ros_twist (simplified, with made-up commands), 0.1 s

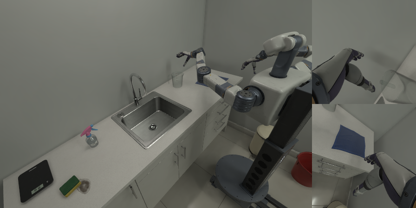R 398 -336 1108, 0 0 -100, 100 0 0, 96, tips 15 -12 123, 21 106 124, 4 106 125, -13 107 122, -28 104 102. L 844 62 1185, 47 47 -75, -87 13 -47, 96, tips 15 12 123, 21 -106 124, 4 -106 125, -13 -107 122, -28 -104 102. Camera -284 906 1755, 72 -32 -61, -48 -87 -12

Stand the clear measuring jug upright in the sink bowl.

right_twist: {linear: {x: 0.000, y: 0.000, z: 0.000}, angular: {x: 0.00, y: 0.00, z: 0.00}}
right_gripper: {position: 0.096}
right_thumb: {thumb_x: 0.000, thumb_y: 0.000, thumb_z: 0.000}
right_index: {index_x: 0.000, index_y: 0.000, index_z: 0.000}
right_middle: {middle_x: 0.000, middle_y: 0.000, middle_z: 0.000}
right_ring: {ring_x: 0.000, ring_y: 0.000, ring_z: 0.000}
right_little: {little_x: 0.000, little_y: 0.000, little_z: 0.000}
left_twist: {linear: {x: -0.069, y: 0.039, z: -0.100}, angular: {x: -0.54, y: 0.31, z: 0.66}}
left_gripper: {position: 0.096}
left_thumb: {thumb_x: 0.000, thumb_y: 0.000, thumb_z: 0.000}
left_index: {index_x: 0.000, index_y: 0.000, index_z: 0.000}
left_middle: {middle_x: 0.000, middle_y: 0.000, middle_z: 0.000}
left_ring: {ring_x: 0.000, ring_y: 0.000, ring_z: 0.000}
left_little: {little_x: 0.000, little_y: 0.000, little_z: 0.000}
